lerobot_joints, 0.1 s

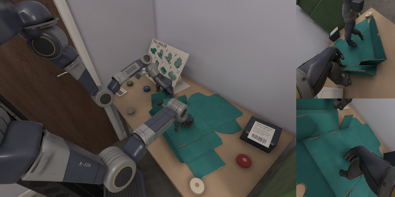R joints -14 34 -25 52 18 -57 -4, 524 52 22, -17 -7 -98, 79 59 -18, 41, tips 15 19 125, 21 76 126, 4 74 125, -12 75 122, -28 77 109. L joints -1 22 28 80 31 -90 -77, 502 226 106, 7 -7 -100, -60 79 -9, 31, tips 14 -14 108, 16 -77 108, 6 -44 74, -10 -41 67, -21 -39 60. Torso joints 675. Base. Camera 330 -367 649, 9 74 -66, 97 -22 -12
{"right_j1.pos": -14.0, "right_j2.pos": 34.3, "right_j3.pos": -24.5, "right_j4.pos": 51.7, "right_j5.pos": 18.0, "right_j6.pos": -57.2, "right_j7.pos": -3.7, "right_grip.pos": 42, "right_thumb_x.pos": 14.9, "right_thumb_y.pos": 19.4, "right_thumb_z.pos": 124.5, "right_index_x.pos": 21.1, "right_index_y.pos": 75.5, "right_index_z.pos": 125.7, "right_middle_x.pos": 3.9, "right_middle_y.pos": 74.4, "right_middle_z.pos": 125.4, "right_ring_x.pos": -12.4, "right_ring_y.pos": 74.8, "right_ring_z.pos": 121.8, "right_little_x.pos": -27.8, "right_little_y.pos": 76.7, "right_little_z.pos": 109.3, "left_j1.pos": -0.5, "left_j2.pos": 22.0, "left_j3.pos": 28.1, "left_j4.pos": 80.1, "left_j5.pos": 31.1, "left_j6.pos": -90.1, "left_j7.pos": -76.9, "left_grip.pos": 32, "left_thumb_x.pos": 13.6, "left_thumb_y.pos": -14.1, "left_thumb_z.pos": 108.0, "left_index_x.pos": 16.1, "left_index_y.pos": -76.7, "left_index_z.pos": 107.7, "left_middle_x.pos": 6.1, "left_middle_y.pos": -43.5, "left_middle_z.pos": 74.0, "left_ring_x.pos": -9.8, "left_ring_y.pos": -40.7, "left_ring_z.pos": 66.7, "left_little_x.pos": -21.4, "left_little_y.pos": -39.1, "left_little_z.pos": 59.9, "t1.pos": 675.0, "forward.pos": 0.0, "left.pos": 0.0, "turn_left.pos": 0.0}

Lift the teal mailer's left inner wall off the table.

{"right_j1.pos": -15.1, "right_j2.pos": 35.4, "right_j3.pos": -24.7, "right_j4.pos": 46.4, "right_j5.pos": 19.2, "right_j6.pos": -57.0, "right_j7.pos": -4.6, "right_grip.pos": 54, "right_thumb_x.pos": 15.0, "right_thumb_y.pos": 19.4, "right_thumb_z.pos": 124.5, "right_index_x.pos": 22.2, "right_index_y.pos": 81.0, "right_index_z.pos": 126.7, "right_middle_x.pos": 3.8, "right_middle_y.pos": 91.3, "right_middle_z.pos": 128.2, "right_ring_x.pos": -12.1, "right_ring_y.pos": 75.5, "right_ring_z.pos": 121.8, "right_little_x.pos": -27.7, "right_little_y.pos": 76.9, "right_little_z.pos": 109.3, "left_j1.pos": -5.1, "left_j2.pos": 23.0, "left_j3.pos": 26.0, "left_j4.pos": 79.6, "left_j5.pos": 30.1, "left_j6.pos": -86.7, "left_j7.pos": -70.8, "left_grip.pos": 18, "left_thumb_x.pos": 16.6, "left_thumb_y.pos": -17.3, "left_thumb_z.pos": 106.8, "left_index_x.pos": 16.1, "left_index_y.pos": -77.3, "left_index_z.pos": 107.7, "left_middle_x.pos": 6.1, "left_middle_y.pos": -43.4, "left_middle_z.pos": 73.3, "left_ring_x.pos": -9.9, "left_ring_y.pos": -40.0, "left_ring_z.pos": 66.0, "left_little_x.pos": -21.1, "left_little_y.pos": -39.1, "left_little_z.pos": 59.9, "t1.pos": 673.4, "forward.pos": -0.1, "left.pos": 0.0, "turn_left.pos": 0.0}
